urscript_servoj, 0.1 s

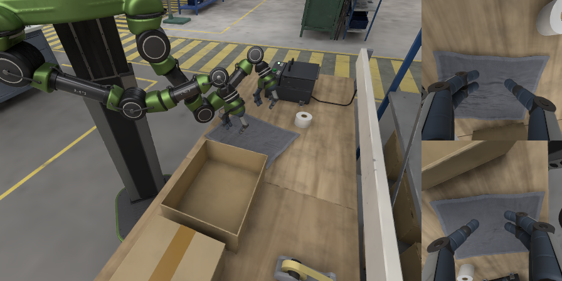R joints -76 54 55 -24 -79 -133, 287 474 977, -8 6 -100, -87 -49 4, 44, tips 0 -31 145, 12 30 147, -12 30 147. L joints 87 21 116 37 -108 143, 175 690 977, 4 1 -100, 88 47 4, 44, tips 0 31 145, 12 -30 146, -12 -30 146. Torso joints 569. Camera 975 139 1573, -72 23 -66, 35 94 -5
servoj([-1.3243, 0.9511, 0.9611, -0.4175, -1.3831, -2.3289]) # right
rq_move(167) # right
set_thumb([0.000, -0.031, 0.145]) # right
set_index([0.012, 0.030, 0.147]) # right
set_middle([-0.012, 0.030, 0.147]) # right
servoj([1.5161, 0.3655, 2.0267, 0.6516, -1.8815, 2.4888]) # left
rq_move(166) # left
set_thumb([0.000, 0.031, 0.145]) # left
set_index([0.012, -0.030, 0.146]) # left
set_middle([-0.012, -0.030, 0.146]) # left
set_torso([0.569])

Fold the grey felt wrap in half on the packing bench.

servoj([-1.3237, 0.9479, 0.9613, -0.4171, -1.3794, -2.3280]) # right
rq_move(165) # right
set_index([0.012, 0.029, 0.147]) # right
set_middle([-0.012, 0.029, 0.147]) # right
servoj([1.5156, 0.3609, 2.0271, 0.6506, -1.8779, 2.4861]) # left
rq_move(165) # left
